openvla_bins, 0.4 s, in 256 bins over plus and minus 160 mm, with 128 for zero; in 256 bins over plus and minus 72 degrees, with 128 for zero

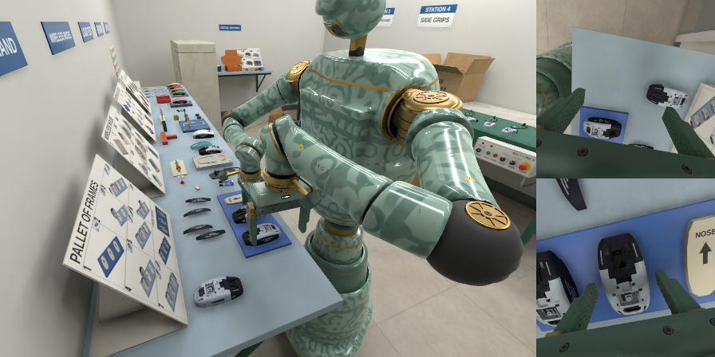R -63 101 894, -5 86 50, -41 -48 78, 76. L 23 115 564, -2 86 50, -94 16 -31, 103. Base. Camera 583, 2 -86 -51

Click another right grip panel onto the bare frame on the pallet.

106 113 99 140 96 111 219 128 128 128 128 128 128 238 128 128 128
